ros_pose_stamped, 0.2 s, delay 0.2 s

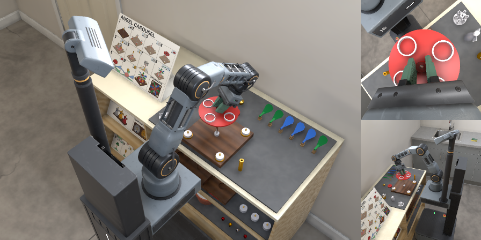R 431 25 217, -53 27 -81, 46 89 -1, 22. Base. Camera -457 -639 1421, 46 46 -76, 69 -72 -2
pose: {position: {x: 0.4306, y: 0.0253, z: 0.2170}, orientation: {x: -0.227, y: -0.923, z: -0.071, w: 0.304}}
gripper: {position: 0.0224}
base: {forward: 0.0000, left: 0.0000, turn_left: 0.000}

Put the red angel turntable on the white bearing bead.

pose: {position: {x: 0.4310, y: 0.0252, z: 0.2081}, orientation: {x: -0.227, y: -0.922, z: -0.071, w: 0.305}}
gripper: {position: 0.0176}
